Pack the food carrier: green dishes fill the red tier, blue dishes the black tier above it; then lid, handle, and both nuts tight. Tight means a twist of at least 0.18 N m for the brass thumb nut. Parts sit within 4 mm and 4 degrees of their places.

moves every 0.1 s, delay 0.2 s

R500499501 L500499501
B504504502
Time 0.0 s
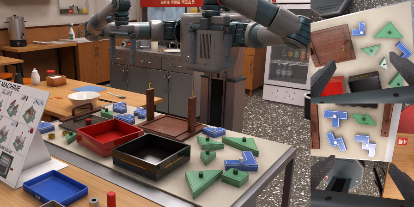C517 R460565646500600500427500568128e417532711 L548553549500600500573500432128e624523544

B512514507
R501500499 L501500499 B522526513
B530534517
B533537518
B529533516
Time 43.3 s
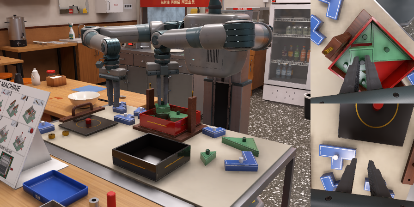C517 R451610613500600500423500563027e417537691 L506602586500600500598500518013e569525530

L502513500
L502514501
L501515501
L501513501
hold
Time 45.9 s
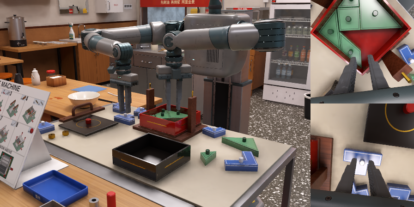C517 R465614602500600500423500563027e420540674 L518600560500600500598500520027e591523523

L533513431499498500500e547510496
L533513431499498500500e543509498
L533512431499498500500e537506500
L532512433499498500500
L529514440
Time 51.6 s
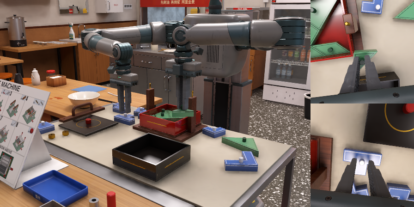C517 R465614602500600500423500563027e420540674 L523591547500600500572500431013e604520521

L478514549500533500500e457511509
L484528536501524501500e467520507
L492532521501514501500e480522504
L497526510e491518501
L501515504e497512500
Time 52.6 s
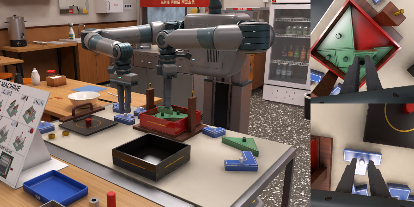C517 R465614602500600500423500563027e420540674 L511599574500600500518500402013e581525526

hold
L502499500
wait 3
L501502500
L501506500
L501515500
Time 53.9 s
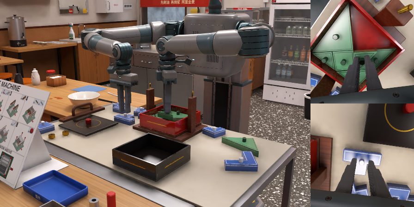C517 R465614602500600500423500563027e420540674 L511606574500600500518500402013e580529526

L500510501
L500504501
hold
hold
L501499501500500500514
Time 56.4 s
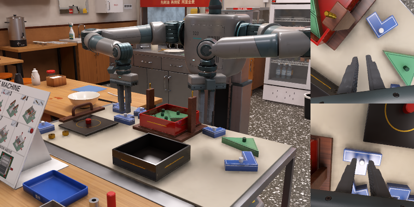C517 R465614602500600500423500563027e420540674 L550605538500600500594500535019e633529521

L559511483500443500500
L555512487500449500500
L548516492500456499500
L535515496500468499500
L523512498500479499500
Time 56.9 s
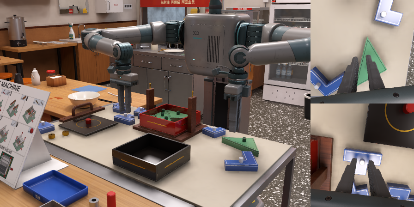C517 R465614602500600500423500563027e420540674 L574611530499600500540500592019e659532528

L512507499500489500500
hold
hold
hold
hold
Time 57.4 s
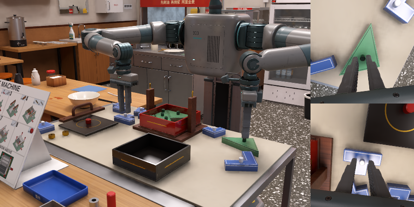C517 R465614602500600500423500563027e420540674 L580614529499600500521500598019e665534531

hold
L499499502
hold
L499499502
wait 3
L500503502499500499508
L500508502
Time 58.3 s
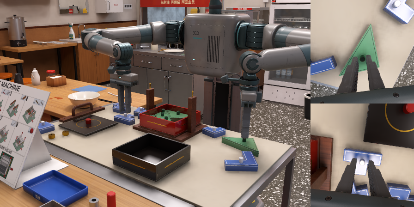C517 R465614602500600500423500563027e420540674 L580614529499600500521500598019e664534530

L500511502
L500511501
L500507501
hold
L500500501
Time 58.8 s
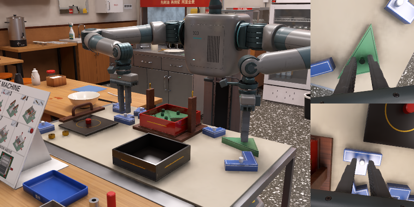C517 R465614602500600500423500563027e420540674 L580618530500600500522500598027e663536530

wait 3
L500500501500500500473
hold
hold
L500498501
L500491501
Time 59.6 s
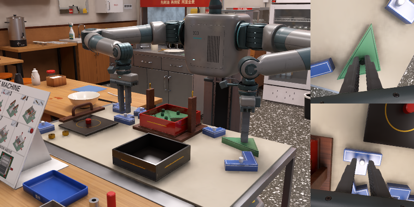C517 R465614602500600500423500563027e420540674 L580619530500600500522500598013e663536530

L499481502
L497467504500497500500
Re500501500 L495460506500495500500e496484498
L495468505500495500500
hold
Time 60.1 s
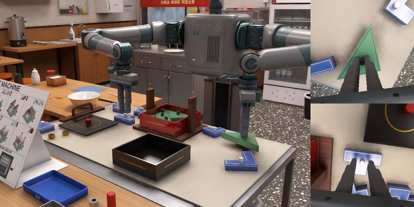C517 R465614602500600500423500563027e420540674 L579612530500600500520500598013e663534530

R500500501
L500498501
hold
L499496502500499500500
L493490506500494500500
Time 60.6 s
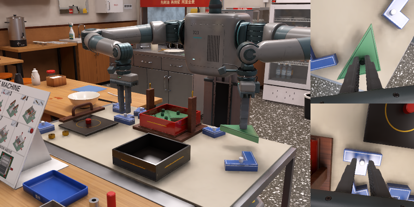C517 R465614602500600500423500563027e420540674 L578606531500600500516500599013e663531530

L486481512500487500500
L475468519500478500500
L467457525500470500500
L460449531500463500500e454472485
L457445534500460500500e447464487
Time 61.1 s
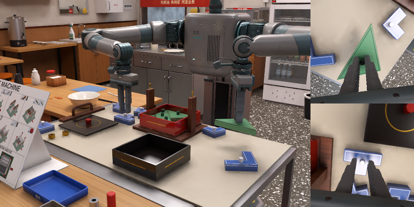C517 R465614602500600500423500563027e420540674 L571597536500600500493500600013e655527527

L455443535500458500500
L455443535500457500500
L453451536500455500500
L451461538500453500500
L447473541500449500500e433463504
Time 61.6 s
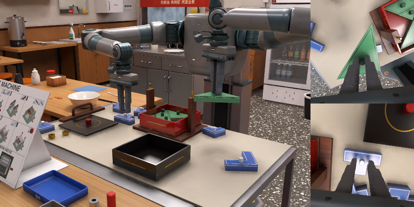C517 R465614602500600500423500563027e420540674 L554576549500600500441500581013e637514523

L445483542500448501500e431465509
L449500539500451501500
L457518534500458501500
L471541523500471501500
L484557513500483501500
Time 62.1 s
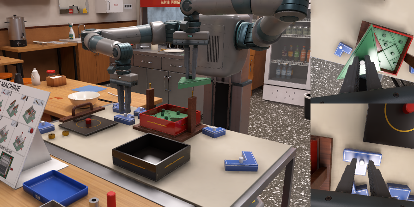C517 R465614602500600500423500563027e420540674 L530570567500600500401500515013e604498526

L495564505
L500561502e488536493
L502547501e492528495
L501532501500500500500
L501516501
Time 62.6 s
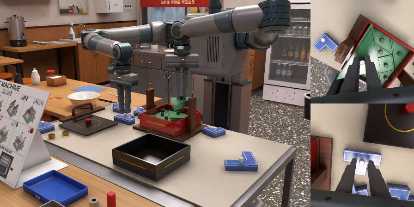C517 R465614602500600500423500563027e420540674 L525592571500600500400500500013e595508525

hold
hold
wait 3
L502498500
L502499499
hold
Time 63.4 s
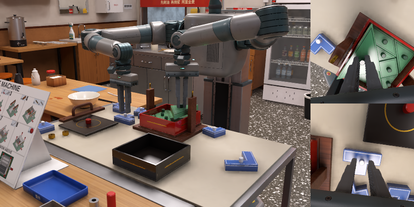C517 R465614602500600500423500563027e420540674 L525599571500600500400500500013e593513524

L502499500
hold
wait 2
L500501501500499500500
L500505501
L500514501500499500500
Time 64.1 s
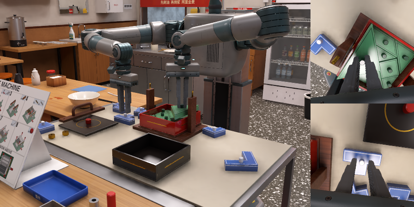C517 R465614602500600500423500563027e420540674 L526599570500600500400500499013e594513524

L501521501
L501520501
L501515501
L501513501
L501514501
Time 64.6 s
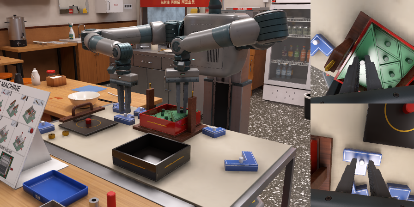C517 R465614602500600500423500563027e420540674 L525606570500600500400500498013e592518523

L501514500
L501512500
L501508500
hold
hold
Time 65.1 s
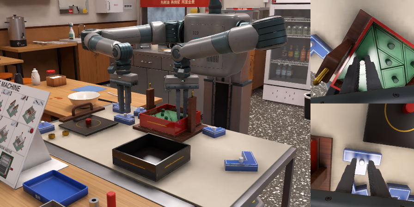C517 R465614602500600500423500563027e420540674 L526612570500600500400500498013e592522523

hold
L501499501500500500515
L501498501500500500511
hold
hold
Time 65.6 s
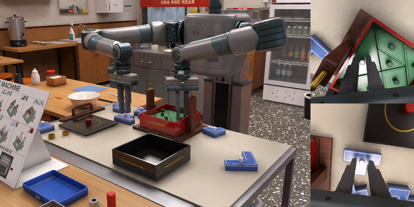C517 R465614602500600500423500563027e420540674 L526613570500600500400500498029e592523523

L500494500
L500487500e501490501
L501472500e504480502
L500460500500499500500
L496451493500496500500
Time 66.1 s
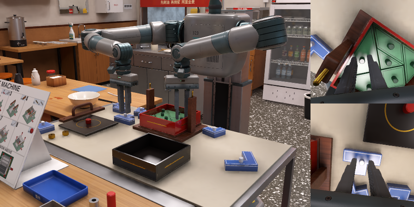C517 R465614602500600500423500563027e420540674 L525610570500600500400500498024e592521523

L491451483500492500500
L485462469500486500500
L481478457500481500500
L480497446500477500500e502502499
L482511438500474500500
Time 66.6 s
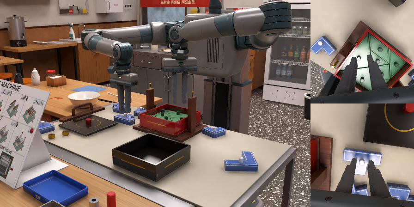C517 R465614602500600500423500563027e420540674 L521591561500600500401500484024e596510524

L487519434500472500500
L493522432499471500500
L499523431499471501500
L505523432498472501500
L510524439498475501500
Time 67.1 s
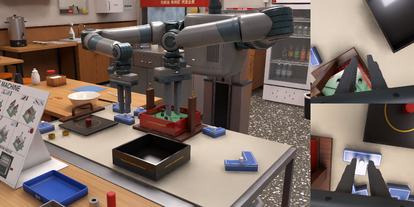C517 R465614602500600500423500563027e420540674 L515597536501600501414501449024e597514523

L512523449499479500500
L510520464499485500500
L507515477499491500500
L504509489
L502504496499498500500
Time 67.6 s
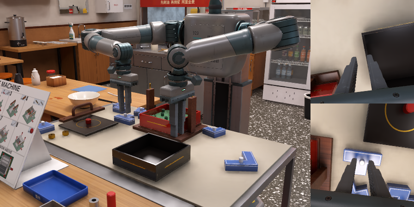C517 R465614602500600500423500563027e420540674 L518607513500600501434501425024e601521521

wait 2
L501499501
hold
L500499500
L498500499
L497507498
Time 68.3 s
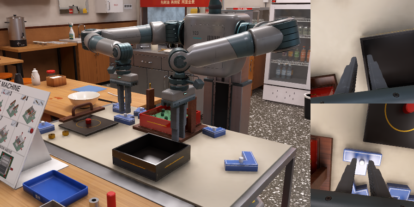C517 R465614602500600500423500563027e420540674 L518609511500600500436500423024e601523521

L497518499
L499524500
L500523501e493512500
L501516501e494508500
hold
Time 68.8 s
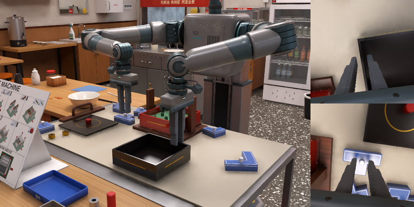C517 R465614602500600500423500563027e420540674 L517614511500600500436501423024e600526521

hold
hold
hold
L500500501500500500476
hold
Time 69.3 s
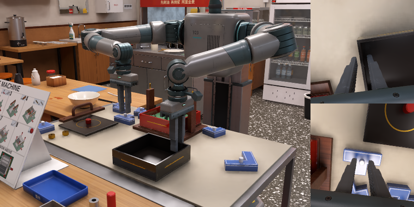C517 R465614602500600500423500563027e420540674 L517618511500600500436500423024e599527521

hold
L501498501
L501491501
L501481502
L501467504499503501500
L500459506499505502500
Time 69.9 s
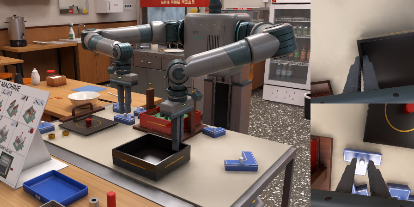C517 R465614602500600500423500563027e420540674 L518617511501600501436501423006e599526521

L501466505
hold
hold
hold
L500498501
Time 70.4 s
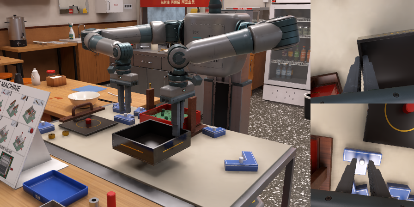C517 R465614602500600500423500563027e420540674 L518605512500600500433500426006e601521521

R501498501 L500496502499501501500
R499494503 L501489507499506502500
R495489505 L502480513499512502500
R487484511 L504468522499520502500
R480482518 L505458529499526501500
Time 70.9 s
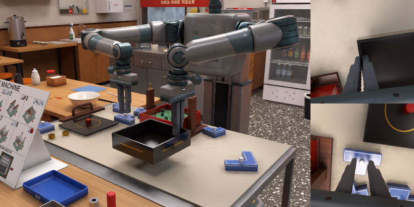C517 R465613602500600500423500563027e420539675 L518604513500600500430500428006e602520521

R473489524 L506449536499532501500
R470497525 L506445540499535500500e503471506
R474504521 L506443541499537500500e503470507
R482505515 L507442541500538500500e502470508
R491503508 L507442541500538501500
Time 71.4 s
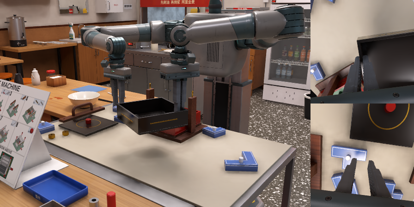C517 R455609611500600500423500563027e417538688 L520585526500600499406499465006e605509523

R497501504 L508443541500538501500
L508450541500538501500
L507459542500538500500
L507480542501538500500
L506502540501536500500
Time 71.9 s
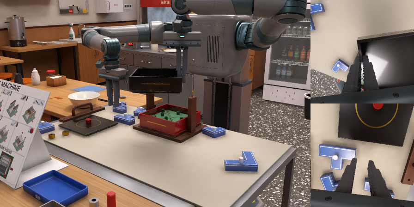C517 R451610613500600500422500563027e417538691 L523562544499600498402500522006e606498526

L506528532501529500500
L504546523501520501500
L503561512501511501500e493534491
L502568506e494537491
L501565503
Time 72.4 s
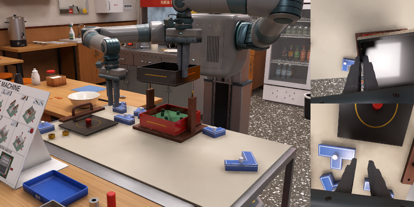C517 R451610614500600500423500563027e417538691 L525570557499600498421501562006e603504524

L501557502
L501541502
L501527501
L501513501
hold
